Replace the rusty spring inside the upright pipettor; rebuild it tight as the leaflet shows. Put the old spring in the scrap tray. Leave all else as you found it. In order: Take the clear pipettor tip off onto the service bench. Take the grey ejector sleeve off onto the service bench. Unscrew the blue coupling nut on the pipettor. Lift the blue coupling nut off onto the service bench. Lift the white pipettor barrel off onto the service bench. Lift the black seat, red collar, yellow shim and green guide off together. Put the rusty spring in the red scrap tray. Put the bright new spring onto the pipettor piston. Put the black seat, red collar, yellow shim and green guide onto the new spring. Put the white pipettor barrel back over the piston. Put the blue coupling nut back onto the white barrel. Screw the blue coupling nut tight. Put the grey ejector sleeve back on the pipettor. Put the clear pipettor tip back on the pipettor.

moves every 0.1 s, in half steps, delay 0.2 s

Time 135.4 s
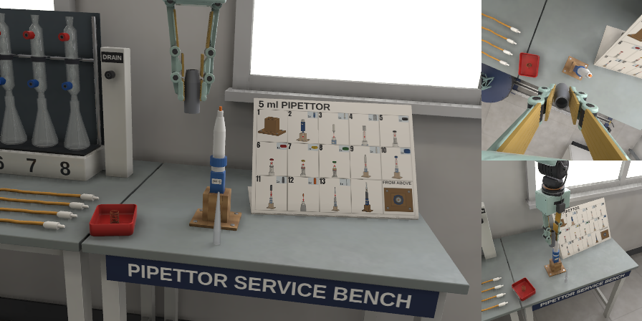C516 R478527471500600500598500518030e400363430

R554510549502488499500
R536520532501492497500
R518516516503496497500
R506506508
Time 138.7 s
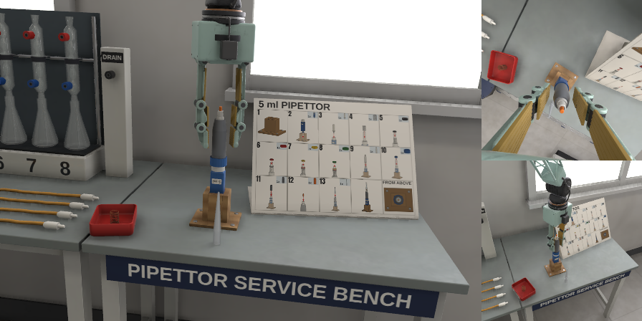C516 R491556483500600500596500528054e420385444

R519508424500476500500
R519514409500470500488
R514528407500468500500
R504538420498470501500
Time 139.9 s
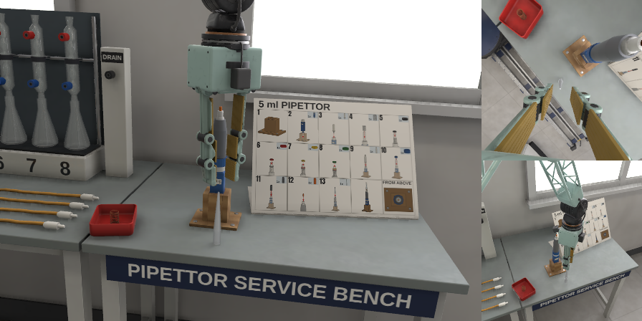C516 R494567455500600500579500561042e429387430

R497544499
R497566499
R497582499
R499588498
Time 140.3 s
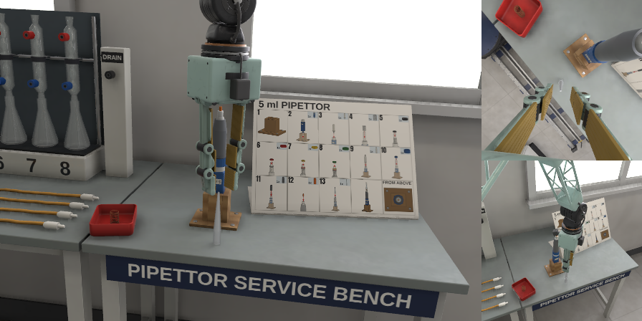C516 R494574455500600500579500561042e431390431

R499586498
R499574498
R499560498
R500540500
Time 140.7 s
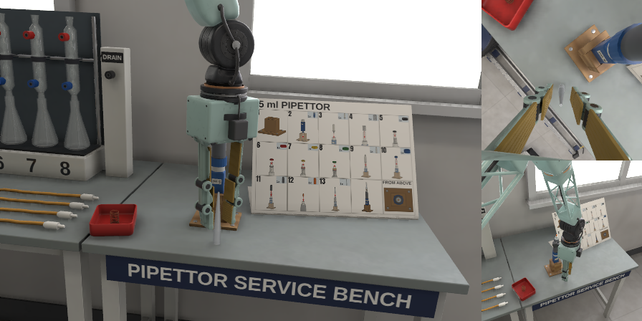C516 R493593455499600499579501561042e440403435

R500524500
R498510501
hold
R500500500
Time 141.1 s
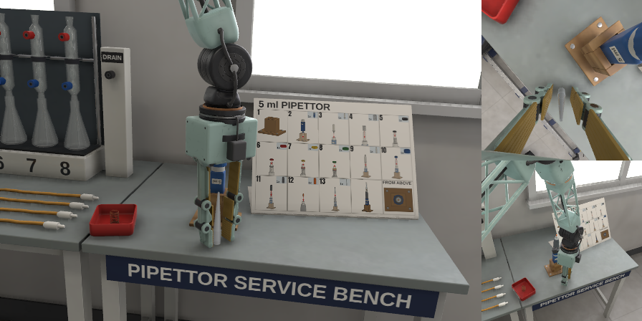C516 R493601455500600500579500561042e445410436

R500500500500500500467
R500500500
hold
hold
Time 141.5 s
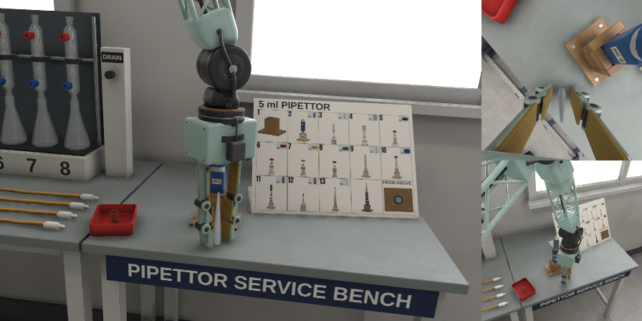C516 R493601455500600500579500561035e445410436

hold
hold
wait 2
R500474500500496500500
R500446500500492500500
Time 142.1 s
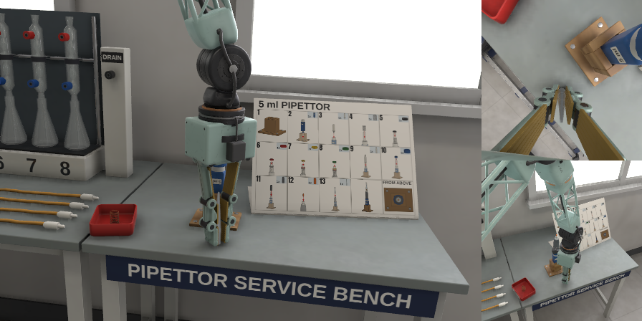C516 R493601455500600500579500561015e445410436

R498418501500490500500
R501406502501486502500
R502398504499484503500
R501396506499484503500
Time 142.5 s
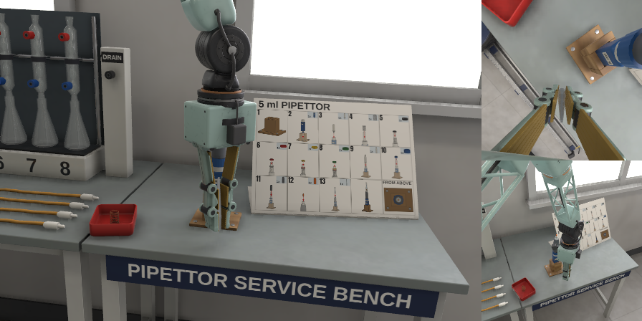C516 R493588455501600500575499566015e437398433

R500398511499486503500
R500398511499486503500
R500398515499484503500
R498398520499484503500
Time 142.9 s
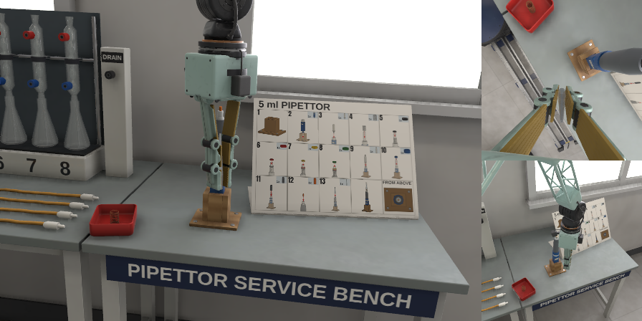C516 R493567456501600500568499573015e428387431

R499400527499484503500
R499404533501484502500
R498410545501484502500
R497420558501484502500
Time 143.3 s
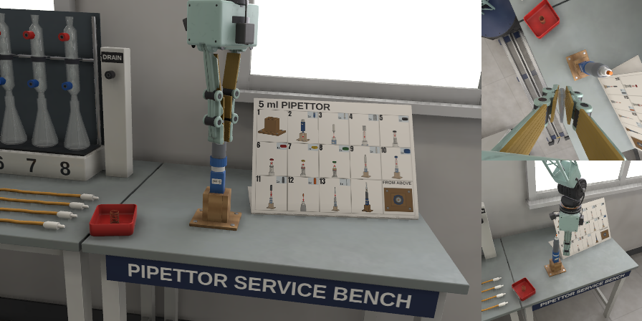C516 R493542461501600500557500582015e414373429

R495452574499486503500
R496484580500486500500
R497508569500488500500
R498516545502492499500
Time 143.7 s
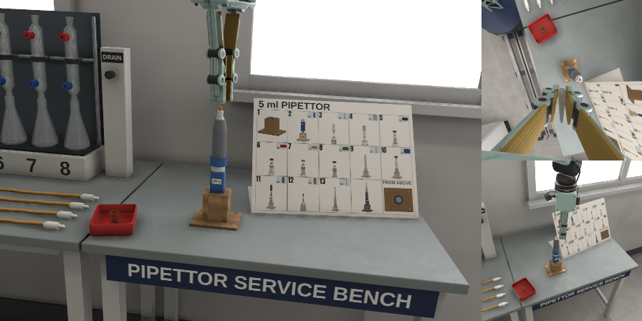C516 R492528472500600500549500587015e409370432

R501516522
hold
R498500501503500501500
hold
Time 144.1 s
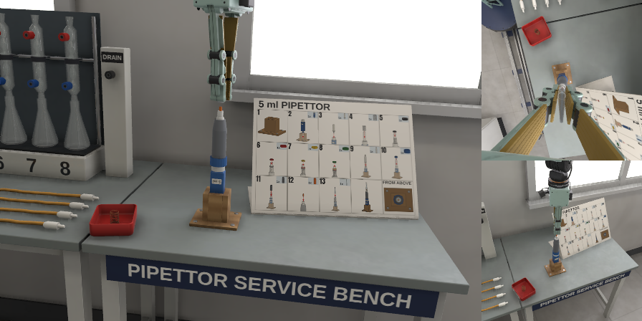C516 R491531483500600499543500590015e410373439

hold
R502512499
R502526499
R500534500
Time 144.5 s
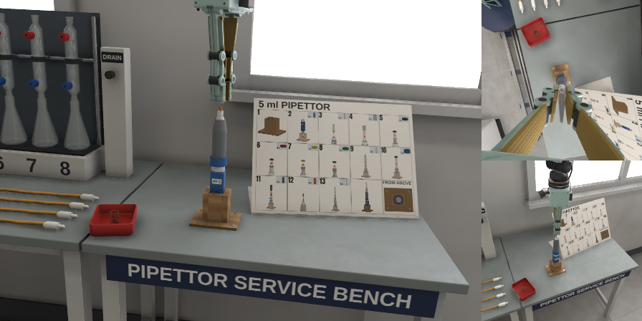C516 R491531483500600500543500590015e410373438

R498530501
R500524500
R500522500
R500524500
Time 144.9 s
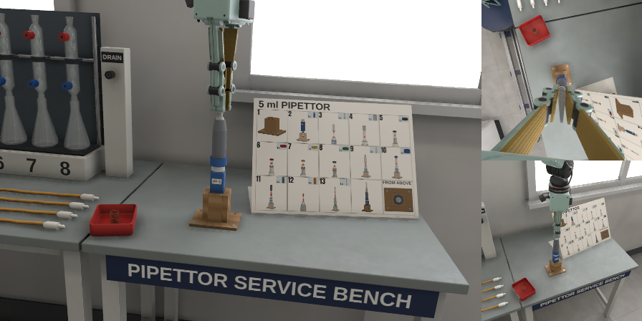C516 R491537483500600500543500590015e412376440

R500528500
R500524500
R498518501
hold
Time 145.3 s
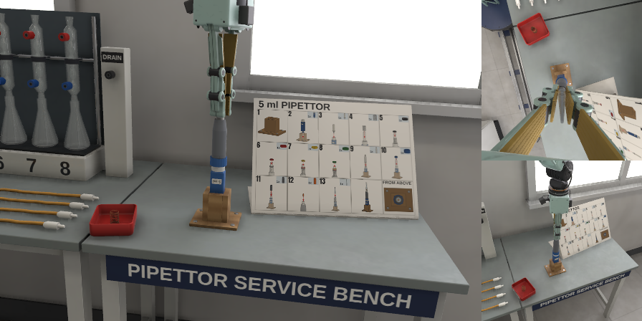C516 R492539483500600500543500590015e414377440

hold
R500510500
R500502500500500500527
hold
hold
